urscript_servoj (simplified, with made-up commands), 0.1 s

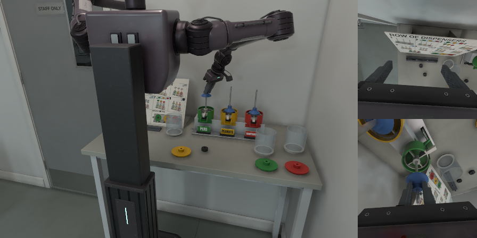R joints 106 65 -120 116 -48 4 -100, 473 -190 1103, 21 38 -90, -87 49 0, 20. L joints 129 31 -130 82 -78 34 132, 558 247 1260, 0 0 -100, 0 -100 0, 110. Torso joints 913. Base. Camera -802 -405 1491, 88 26 -39, 28 -96 -2
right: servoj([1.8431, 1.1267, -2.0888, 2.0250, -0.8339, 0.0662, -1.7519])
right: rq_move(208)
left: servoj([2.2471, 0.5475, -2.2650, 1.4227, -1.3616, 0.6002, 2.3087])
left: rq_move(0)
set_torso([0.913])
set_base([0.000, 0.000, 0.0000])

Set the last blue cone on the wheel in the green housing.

right: servoj([1.7735, 1.0953, -2.1443, 1.9844, -0.7305, 0.0208, -1.7925])
right: rq_move(255)
left: servoj([2.2493, 0.5475, -2.2650, 1.4229, -1.3635, 0.6017, 2.3076])
set_torso([0.912])
set_base([0.000, 0.000, -0.0001])
